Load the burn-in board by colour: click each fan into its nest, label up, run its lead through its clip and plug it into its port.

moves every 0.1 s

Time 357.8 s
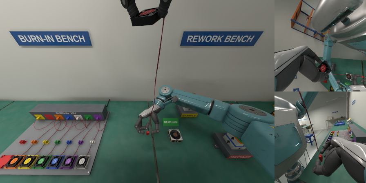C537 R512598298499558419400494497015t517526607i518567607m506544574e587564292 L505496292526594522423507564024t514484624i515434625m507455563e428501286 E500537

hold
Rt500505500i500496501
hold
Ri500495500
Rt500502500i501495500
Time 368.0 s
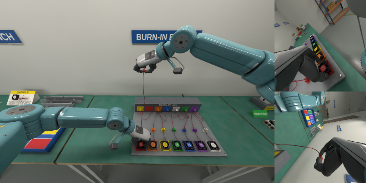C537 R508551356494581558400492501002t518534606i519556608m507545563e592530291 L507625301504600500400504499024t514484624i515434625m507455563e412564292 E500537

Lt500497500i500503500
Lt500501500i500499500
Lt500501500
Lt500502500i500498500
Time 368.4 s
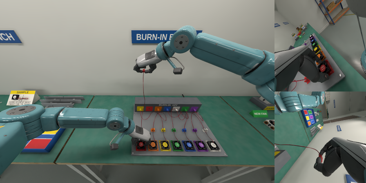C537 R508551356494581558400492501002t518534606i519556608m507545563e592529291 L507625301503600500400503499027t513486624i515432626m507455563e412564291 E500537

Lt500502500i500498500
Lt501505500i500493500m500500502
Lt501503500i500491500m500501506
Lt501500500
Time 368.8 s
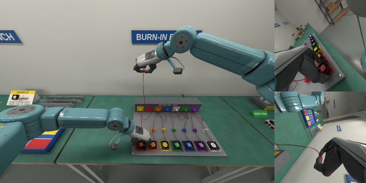C537 R508551356494581558400492501002t518534606i519556608m507545563e592529291 L507625301504600500400504499034t514489624i515425626m507456567e412564291 E500537

Lt501497500m500500506
Lt501495500i501497500m500500506
L500498501i501497500
L499496501i500496499
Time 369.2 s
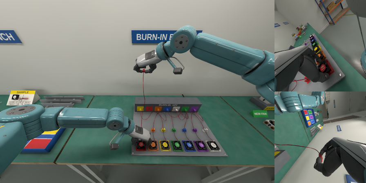C537 R508551356494581558400492501002t518534606i519556608m507545563e592529291 L507625301504600500400504499030t515485624i516424626m507456573e412564291 E500537

L498493501500501500500
L497491501500502500500i500497500
L497492500i500500501
L498495500
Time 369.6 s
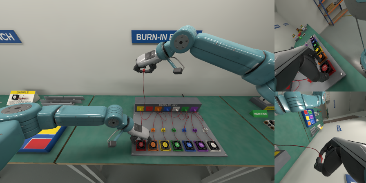C537 R508551356494581558400492501002t518534606i519556608m507545563e592530291 L506621302504600500400504501031t515485624i515421626m507456574e411562291 E500537

L499497500i500502500
Rt499507497 Lm500500501
hold
Lt500497500i500503500
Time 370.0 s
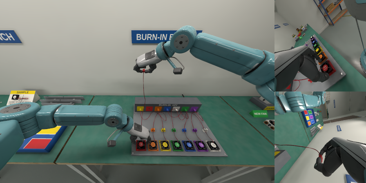C537 R508551356494581558400492501002t518534606i519556608m507545563e592530291 L506621302504600500400504501030t515484624i515423625m507456574e410561291 E500537

Lt500492500i500508500
Lt500488500i500512500
Lt500489500i500512500
Lt500491500i500506500
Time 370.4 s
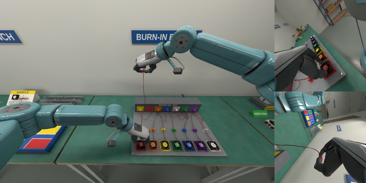C537 R508551356494581558400492501002t517534606i519556608m507545563e592530291 L506621302504600500400504501012t515472624i515435626m507456574e410561291 E500537

Lt500497500i500504500
Li500503500
Lt500496499i500507499m500500499
L500501500t500499500i500501500m499500500
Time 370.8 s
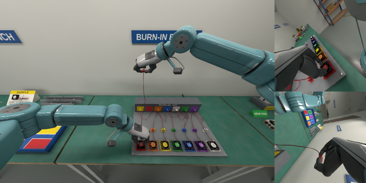C537 R508551356494581558400492501002t517534606i519556608m507545563e592530291 L506621302504600500400504501005t515469624i516441625m507456574e410561291 E500537

L500506500t500499500i500498500
L500511500e502502500
L500513500
L499517499
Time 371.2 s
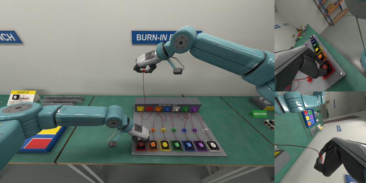C537 R508551356494581559400492501002t517534606i519556608m507545563e592530291 L506623302504600500400504501007t516470624i516439625m506456574e411562292 E500537

L499517499
Li499497500
L499517500i499497501
Li499498500
Lt500496499i500503499m500500499
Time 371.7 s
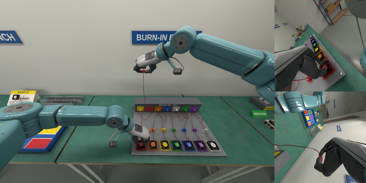C537 R508551356494581558400492501002t517534606i519556608m507545563e592530292 L506623302503600500400503501007t515470624i516439625m506456574e412562293 E500537

R501501502 Lt500492498i501507498m500500497
L498514500t500491498m500500498
L499506499t500494500i500501500
L500495499t500501501i499493502m500500501
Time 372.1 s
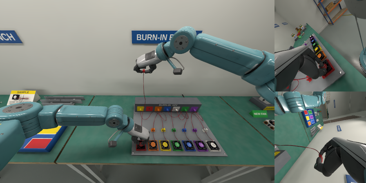C537 R508551356494581558400492501002t517534606i519556608m507545563e593530291 L506623302502600500400502501002t515467623i517445623m506456572e411561292 E500537

L500479501t500505501i499489502m500500502
L496467504500498499500t500499501i500499502
L485472510500493499500t500496501i500503501
L474483518500489499500i500505500
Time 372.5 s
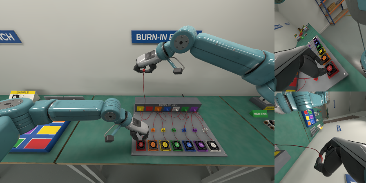C537 R508551356494581558400492501002t517534606i519556608m507545563e592530291 L503613304503600500400503496004t515467625i516440626m506456574e407556291 E500537

L466491525500486500500t500494500i501507500e474490487
L463495531500486500500t500494500i501506500e474491486
L463497537500488500500t500494499i501507499
L466497539500491500500t499494500
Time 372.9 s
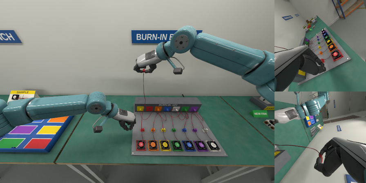C537 R508551355494581558400492501002t517534606i519556608m507545563e592530291 L488610316504600501403504477000t516461625i517447626m506456574e397553285 E500537

L473497532500493500500t500496498i501506498m500500499
L482499522500495500500t500493497i501509497m500500497
L492500511t500496498i500506498
L498500503m500500497
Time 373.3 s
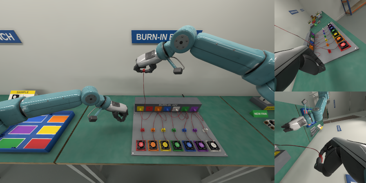C537 R508551355494581558400492501002t517534606i519556608m507545563e592530291 L480609327504600501405504470000t515460624i517449625m506456572e394553283 E500537

L500500500i501505499m500500497
Li501504499
hold
Lt501496499
Lm500500499
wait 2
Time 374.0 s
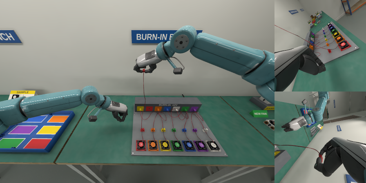C537 R508551355494581558400492501002t517534606i519556608m507545563e592530291 L480609327504600501405504470000t515461625i517449625m506456568e394553283 E500537

L508502497501501500500t500496498
R500500500501500500500 L517504493502502500500i500503499
L528506488504503499500
R500500500501500500500 L535507485505503498500e517503511
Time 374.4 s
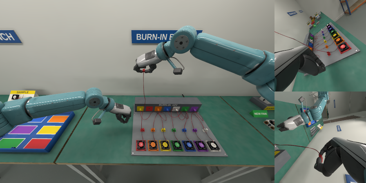C537 R508551355494580559400492501002t517534606i519556608m507545563e592530291 L486610324504600504404505473000t515461624i517450625m506456568e397554286 E500537

L539508483505503498500t500496499i501502499
R500501500501500500500 L539508485505503498500
R501501500501500500500 L534509490505503498500
R500500500501500500500 L526509498504502499500t500496499i500499500m500500501
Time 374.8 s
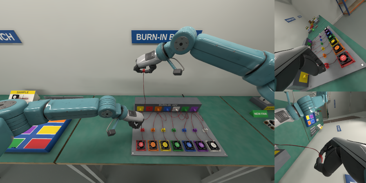C537 R508551356494580560400492501002t517534606i519556608m507545563e593530291 L502614318507599511403510478000t515462624i518451625m506456568e406557290 E500537

R500500500501500500500 L515509506i500499500
R499501500501500500500 L507509512m500500502
R500502501501500500500 L502508515t500496499
R500504501 L502507514
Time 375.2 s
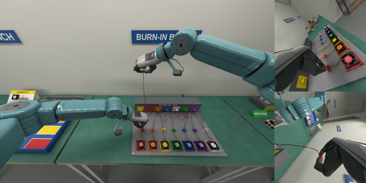C537 R508551356494579561400492501002t517534606i519556608m507545563e593530291 L507617322508599512403510478000t515462624i518451625m506456570e412560292 E500537

R500507501 L503507512t500495498i500501499
R500510502 L504507510t501491497i501505498m500500499
R500513503 L504508507t501487496i501509496m500500497
R500515504 L502509505
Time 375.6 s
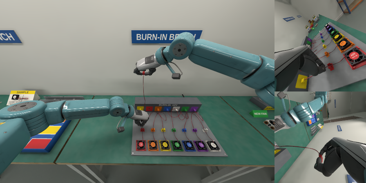C537 R508555357495579561400492501002t517534606i519556608m507545563e593532291 L508621327508599512403510478000t514462624i518453624m506456569e415561293 E500537

R500521505 L501510502m500500497
R501528507 L500510501t502486496m500500497
R501538509e501516501 L500509500
R501545509 L500506500t502485496i501509497m501499497
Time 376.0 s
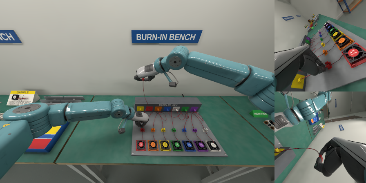C537 R508567359495579561400492501002t517534606i519556608m507545563e593538292 L508625327508599512403510478000t514462625i517453624m506456565e416564293 E500537

R502548506500499500500
R504547501500498501500 L499498501
R512542492499495501500 L500489501t503486496m500500499e498490502
R518537483498491501500 L499479500t502487496
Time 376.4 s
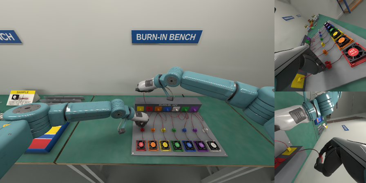C537 R511587360492579560400492497002t517534606i519556608m507545563e596548290 L508624327508599512403510478000t514459625i517450625m507455563e416562293 E500537

R521534478498489502500 L491474499499498500500t502497498i501502499m500501502
R521533477497490502500 L481475500498496500500t502514500i499484501m500501506
R518533481497491502500 L466480501497492501500t501526500i498472500m499501510
R514535486498493501500e510519488 L454485501496489501500t501525500i499473500m499500509
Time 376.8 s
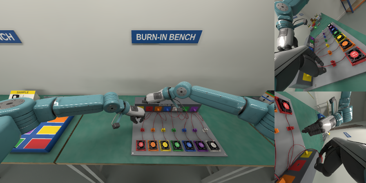C537 R519601350481581556402488483002t517534606i519556608m507545563e604558283 L500613327506599511404509472010t515471625i516436626m507457569e407557291 E500537

R508538493499496500500e502518493 L448488501496487501500i499483499
R502538499e496518497 L446488501495487501500
R500535504 L447488501495487501500i500498500
R500530506 L449489502496487501500
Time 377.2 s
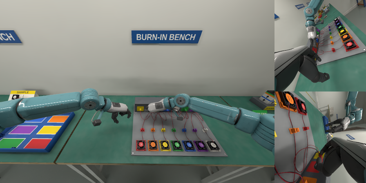C537 R521617349479581554403488480002t517534606i519556608m507545563e604566282 L478608328504600505412506454033t515486624i515420625m506456574e391552281 E500537

R500520505 L459491501497490501500
R500511504 L471494500497493500500
R501505503 L485497500498496500500
hold
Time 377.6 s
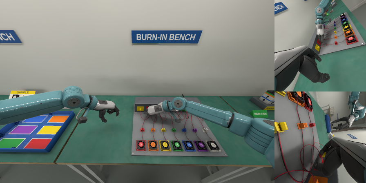C537 R521623351479581554403488480002t517534606i519556608m507545563e601570282 L464605328503600502418504444034t515487624i515419625m506456574e383550274 E500537

hold
R500500500
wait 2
R500499502
R500499505
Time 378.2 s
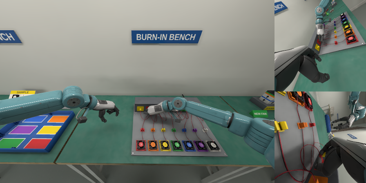C537 R521623351479581554403488480002t517534606i519556608m507545563e601570282 L464605328503600502418504443034t515487624i515419625m506456574e383550274 E500537

R500499506
R500500505
R500500503
R500500503
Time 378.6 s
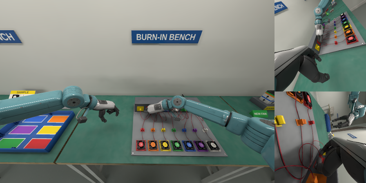C537 R521623354479581554403488480002t517534606i519556608m507545563e600570283 L464605328503600502418504443034t515487624i515419625m506456574e383550274 E500537

R501500502
hold
R502500501
R502500501
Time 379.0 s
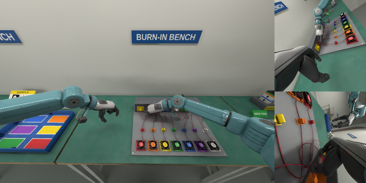C537 R521623354479581554403488480002t517534606i519556608m507545563e600571283 L464605328503600502418504443034t515487624i515419625m506456574e383550274 E500537

R502500502500501500500
R501500502500502500500
R500499502500503500500
R500499502500504500500
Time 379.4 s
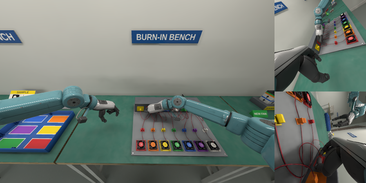C537 R521623354480581555402488482002t517534606i519556608m507545563e600570283 L464605328503600502418504443034t515487624i515419625m506456574e383550274 E500537

R500499503500505500500
R500499503500504500500
R500499503
L500500501
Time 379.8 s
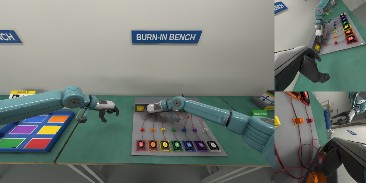C537 R521623355483582555402488487002t517534606i519556608m507545563e600569283 L464605328503600502418504443034t515487624i515419625m506456574e383550274 E500537

R500500503501501501500
hold
hold
R501499503500499499500t501509497i503488492
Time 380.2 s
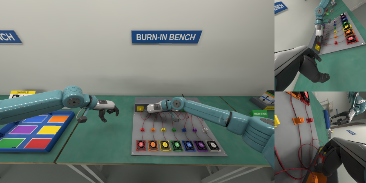C537 R521623355482581556402487487002t518534606i519556608m507545563e600569283 L464605328503600502418504443034t515487624i515419625m506456574e383550274 E500537

R501499503500498499500t502516493i504483487m500500501
R501499504500497500500t502520489i505480483
R502500505500496501500i505479483m499500500
R503500506500496502500t501520490m500500499
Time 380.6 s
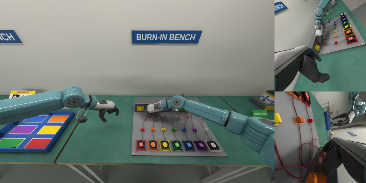C537 R521623355480581555402488483000t518535605i519556608m506545564e599571283 L464605328503600502418504443034t515487624i515419625m506456574e384550274 E500537

R502499506501496503500t501519491
R502499507501496499500
R502498507500496494500e493490509
R502498508500496496500
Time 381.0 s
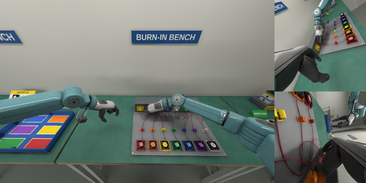C537 R521623355478582553403489476000t519536605i519556608m507545563e597571284 L464605328503600502418504443034t515487624i515419625m506456574e383550274 E500537

R503498509501497501500
R503498510501497503500
R502498510501497502500
R502498511501497501500t501520488i504479485
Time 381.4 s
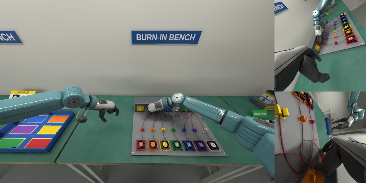C537 R521623356473581552405488471000t520536605i519556608m507545563e596572285 L464605328503600502418504443034t515487624i515419625m506456574e384550274 E500537

R503499512500498500500
R503499512500499500500
hold
R502500510501500500500
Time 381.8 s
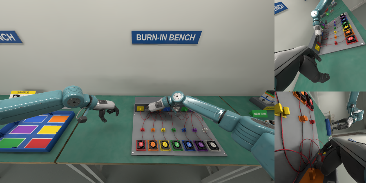C537 R521623357472582551406487469000t522538604i519557609m507545563e595572285 L464605328503600502418504443034t515487624i515419625m506456574e384550275 E500537

hold
hold
R502500507501504500500
R501501504501507500500
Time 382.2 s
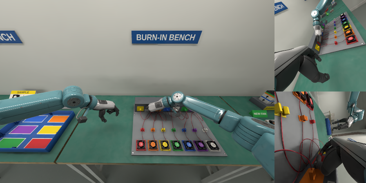C537 R521623357474581552405488471000t522538604i519557609m507545563e596572285 L464605328503600502418504443034t515487624i515419625m506456574e384550274 E500537

R500501501500508500500
R500500499500508500500t499513493i503482489
R500500499500505500500t500505498i501493497
Rt501500500i500500499
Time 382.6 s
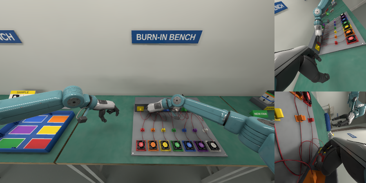C537 R521623356479581555403488480000t521537604i519557609m507545563e599571283 L464605328503600502418504443034t515487624i515419625m506456574e384550274 E500537

Rt501499499i500501499
Rt501499500i500501499
Rt501498501i500501500
Rt500497500i500503499
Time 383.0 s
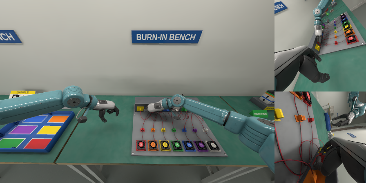C537 R521623356479581555403488481003t522535605i519560609m507545563e599570283 L464605328503600502418504443034t515487624i515419625m506456574e384550274 E500537

Rt500496500
Rt500498499
Rt498500501m500499505
Rt497500501i499501500m500498507
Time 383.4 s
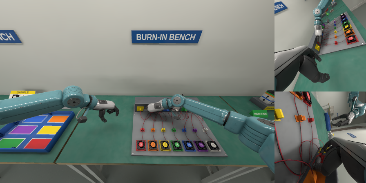C537 R521623356479581555403488481007t521532604i519563608m507545564e599571283 L464605328503600502418504443034t515487624i515419625m506456574e383550274 E500537

Rt497499502i499500500m500498508
Rt498499501m500500506
hold
hold
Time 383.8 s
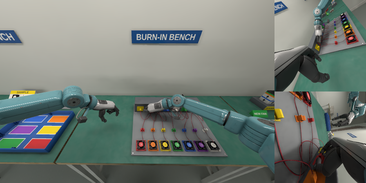C537 R521623356479581555403488480007t518532606i518563608m507543573e599571283 L464605328503600502418504443034t515487624i515419625m506456574e383550274 E500537

R500500496500506498500m500500501
R499499492501512497500t499500500e511478502
R498498489502514498500e510475503 Le500496501
R499498489501513498500m499500501e507484501
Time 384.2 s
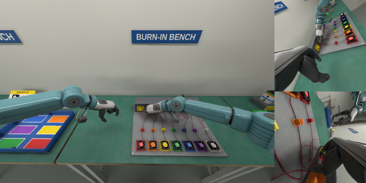C537 R521622353489581558401492494007t518532606i518563608m507543573e602564284 L464605328503600502418503443034t515487624i515419625m506456574e384550274 E500537

R499498492500508499500e503494499
Re501498499
R500500500500501500500
Rt500502501i500497500
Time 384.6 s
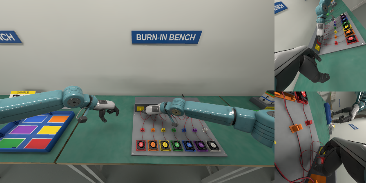C537 R521622351495581559400492501007t518532606i518563608m506543574e603562284 L464606328503600502418504443034t515487624i515419625m506456574e384549274 E500537

Rt500505500i501495500
Ri501495500
Rt500503500i500496500
hold
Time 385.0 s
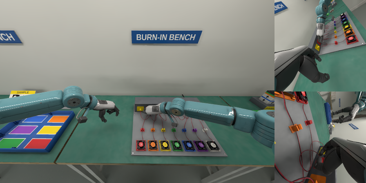C537 R521622351495581559400492501000t518536606i518558608m506543574e603562284 L464606328503600502418504443034t515487624i515419625m506456574e384549274 E500537

Rt500501500
Rt500499499i501497498
Rt501507495i502489494m500500498
Rt500499500i500499500m500501500
R500500503t501506497i501495497m500500499
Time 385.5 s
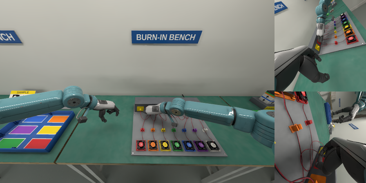C537 R521622351495581559400492501000t518539605i519552606m506543573e602562284 L464606328503600502418504443034t515487624i515419625m506456574e384549274 E500537

R500500506t500498502i499505502m500500502
R501500508i499505502
R502500509t499497503i499505503
R502500510
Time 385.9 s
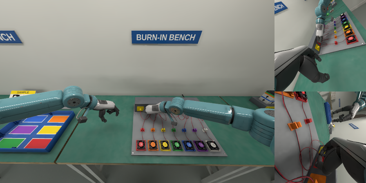C537 R521623353494581558400492501000t519539605i519555606m506543575e601562285 L464605328503600502418504443034t515487624i515419625m506456574e384549275 E500537

R503499512t498497503
R504498514t497496503i499504503
R503498513
R504499514t496496503
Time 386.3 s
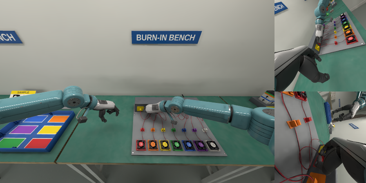C537 R521623355494581558400492500000t520539605i519555606m506543575e600561286 L464605328503600502418504443034t515487624i515419625m506456574e384549275 E500537

R504500516
Rt495495504i498504504
Rt497500501i499500502m500500499
R503499510t499506497i501494498m500500497e499496502
